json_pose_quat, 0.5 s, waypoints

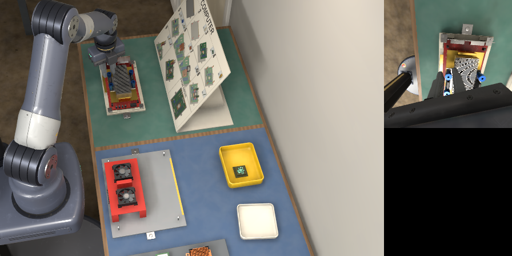R 304 426 878, 0 0 -100, 93 36 0, 20. Base. Camera 236 -845 2269, 17 57 -80, 98 -21 6
{"arm": {"position": [0.304, 0.426, 0.878], "rotation": [0.002, 0.567, 0.824, 0.000], "gripper": 0.020}, "base": [0.000, 0.000, 0.000]}

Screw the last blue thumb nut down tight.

{"arm": {"position": [0.302, 0.424, 0.878], "rotation": [0.001, 0.418, 0.909, -0.001], "gripper": 0.011}}
